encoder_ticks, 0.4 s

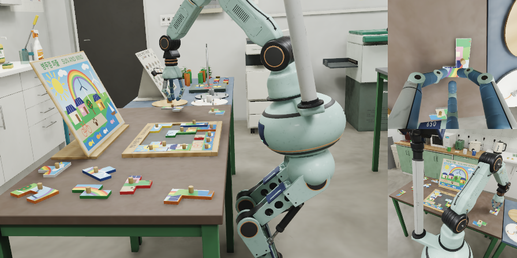R joints 28 27 100 8 43 100, 422 -237 60, 0 0 -100, -68 -73 -1, 22, tips 0 -19 146, 16 10 147, -17 10 147. Torso joints 195. Base. Camera 142 1630 402, 10 -96 -26, -99 -9 -6
2370,2357,3191,2136,2541,3181,22,0,-19,146,16,10,147,-17,10,147,195,0,0,2048

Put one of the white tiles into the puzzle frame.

2392,2402,3130,2128,2553,3212,23,0,-20,146,16,10,147,-17,9,146,195,0,0,2048
